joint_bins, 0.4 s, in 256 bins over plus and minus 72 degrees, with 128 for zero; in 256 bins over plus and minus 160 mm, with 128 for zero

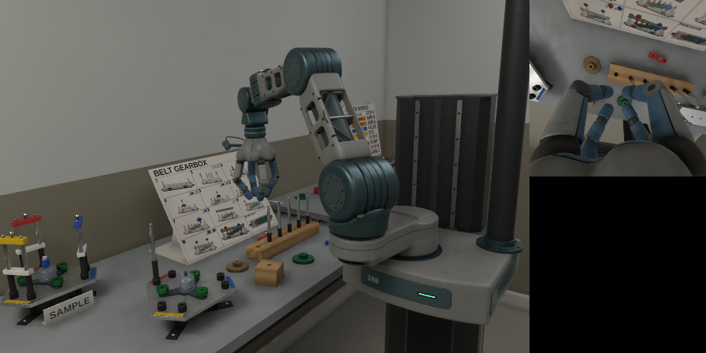R joints 9 103 26 83 0 71 100, 63 -426 196, 0 0 -100, -85 52 0, 28, tips 0 -23 157, 23 0 157, 0 24 157, -24 0 158. Torso joints 587. Base. Camera 901 335 492, -74 -64 -22, -65 76 -4

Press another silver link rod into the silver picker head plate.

134 130 130 127 129 127 122 45 128 128 128 128 128 128 128 128 128 128 128 128 128 128 128 128
